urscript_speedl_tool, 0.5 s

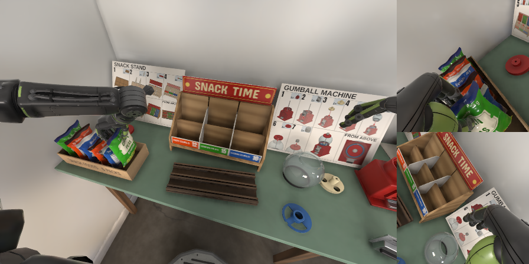R 374 246 219, -1 100 0, -31 0 95, 96, tips 15 -12 123, 21 106 124, 4 106 125, -13 107 122, -28 104 102. L -285 404 385, -12 99 3, 94 13 -32, 5, tips 17 -35 125, 22 -55 126, 5 -54 124, -13 -57 121, -27 -62 109. Base. Head 9 45. Camera 582, 0 71 70, 100 0 0

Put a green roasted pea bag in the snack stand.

speedl(in_tool([0.000, 0.000, 0.000, 0.00, 0.00, 0.00]), a=5) # right
rq_move(0) # right
set_thumb([0.000, 0.000, 0.000]) # right
set_index([0.000, 0.000, 0.000]) # right
set_middle([0.000, 0.000, 0.000]) # right
set_ring([0.000, 0.000, 0.000]) # right
set_little([0.000, 0.000, 0.000]) # right
speedl(in_tool([0.024, 0.019, -0.122, 0.01, 0.08, 0.60]), a=5) # left
rq_move(255) # left
set_thumb([0.000, 0.000, 0.000]) # left
set_index([0.000, 0.000, 0.000]) # left
set_middle([0.000, 0.000, 0.000]) # left
set_ring([0.000, 0.000, 0.000]) # left
set_little([0.000, 0.000, 0.000]) # left
set_base([0.000, 0.000, 0.000])
set_head([0.00, 0.00])
